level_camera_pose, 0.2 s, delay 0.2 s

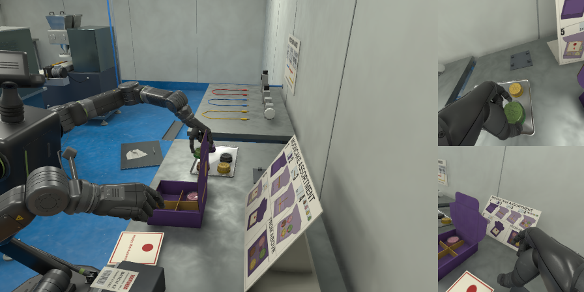R -169 444 596, 22 85 47, 94 -31 11, 48, tips 15 4 125, 15 90 126, 6 44 74, -10 41 66, -21 39 60. L -65 553 1155, -3 97 -25, -95 -10 -29, 34, tips 15 -13 125, 15 -79 126, 6 -45 64, -11 -42 57, -22 -41 52. Base. Camera 656, 1 42 91, 100 -2 0
R458611399522585547594469511048t500500500i500500500m500500500r500500500l500500500 L484638539497597475405490471034t500500500i500500500m500500500r500500500l500500500 B500500500

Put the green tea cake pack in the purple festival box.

R458611399523585547594469511048l500500499 L478635510500598478411490456018t500492500i501508499l501501501
